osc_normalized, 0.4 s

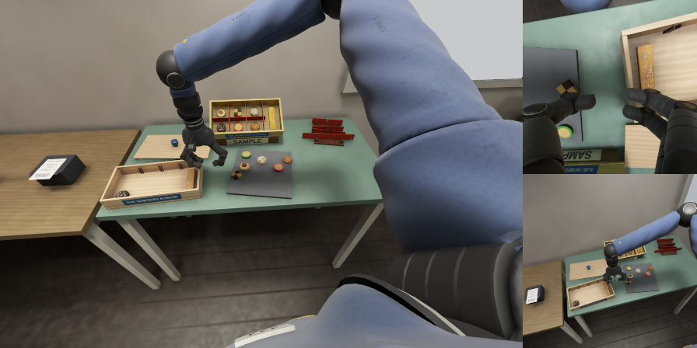R 744 -91 79, -3 -5 -100, 51 86 -5, 41, tips 0 -33 159, 15 31 160, -15 31 160. Base. Camera 131 -38 631, 63 -29 -72, -42 -91 0

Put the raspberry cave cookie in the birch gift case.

[-0.032, -0.572, -0.048, 0.034, -0.030, -0.157, 0.46, 0.000, 0.000, 0.000, 0.000, 0.000, 0.000, 0.000, 0.000, 0.000, 0.000, 0.000, 0.000]
